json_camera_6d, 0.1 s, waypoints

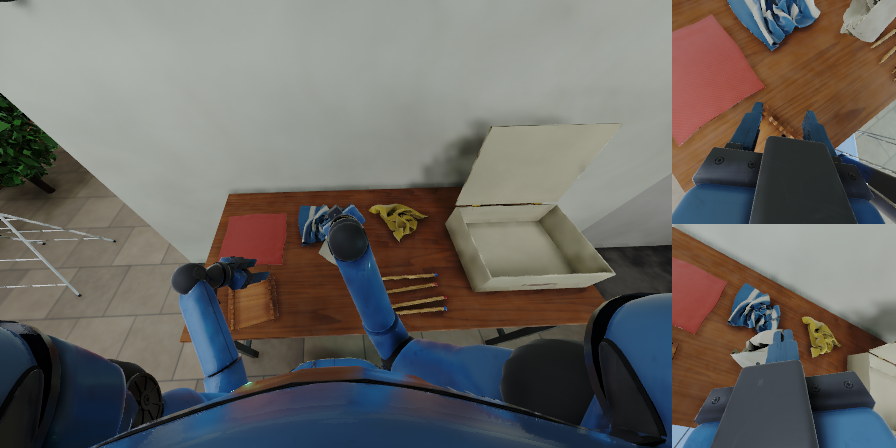R 15 -28 644, -4 -28 96, 78 -61 -15, 2. L -256 150 738, 41 8 91, 75 53 -39, 59. Base. Camera 874, 0 -60 -80
{"right": {"position": [0.015, -0.028, 0.644], "rotation": [-0.627, -0.742, -0.238, 0.778, -0.611, -0.146], "gripper": 0.002}, "left": {"position": [-0.256, 0.150, 0.738], "rotation": [0.511, -0.846, -0.155, 0.753, 0.527, -0.393], "gripper": 0.059}, "base": [0.000, 0.000, 0.000]}

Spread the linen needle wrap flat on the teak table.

{"right": {"position": [0.007, -0.073, 0.593], "rotation": [-0.619, -0.704, -0.348, 0.784, -0.575, -0.233], "gripper": 0.000}, "left": {"position": [-0.223, 0.143, 0.737], "rotation": [0.423, -0.880, -0.215, 0.775, 0.475, -0.418], "gripper": 0.059}, "base": [0.000, 0.000, 0.000]}
